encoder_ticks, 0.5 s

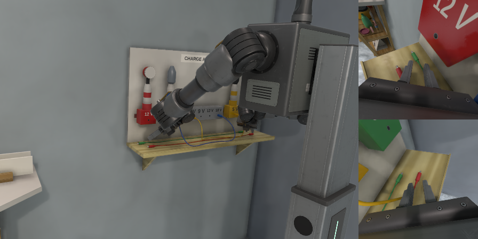R joints 24 40 -45 103 -15 -106 -64, 514 -431 41, 31 -70 -64, -92 -40 -1, 24. L joints 49 9 -67 72 -29 -95 -56, 655 159 41, 57 52 -64, 68 -74 0, 28. Torso joints 832. Base. Camera -493 957 446, 75 -63 -22, -63 -77 6
2326,2500,1538,3216,1878,841,1323,24,2606,2156,1287,2862,1720,968,1409,28,832,0,0,2048

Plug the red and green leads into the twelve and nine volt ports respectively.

2340,2523,1522,3132,1871,937,1341,24,2633,2174,1235,2781,1740,1069,1421,28,832,0,0,2048
